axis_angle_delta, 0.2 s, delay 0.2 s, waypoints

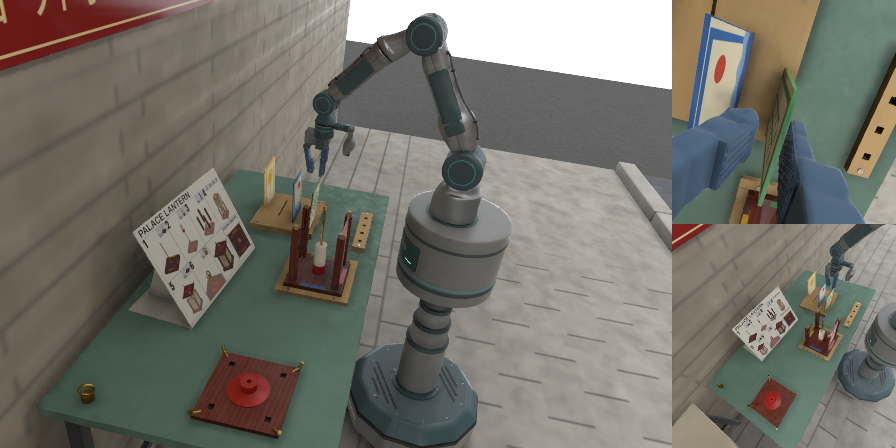R 423 -262 218, 0 0 -100, -91 42 0, 20. Base. Camera 839 1304 985, -26 -82 -51, -96 24 11

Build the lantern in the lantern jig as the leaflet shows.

position: -0.6 0.2 -4.1; rotation: 0.07 0.35 0.93 0.4; gripper: 1.3
base: 0.0 -0.1 0.0
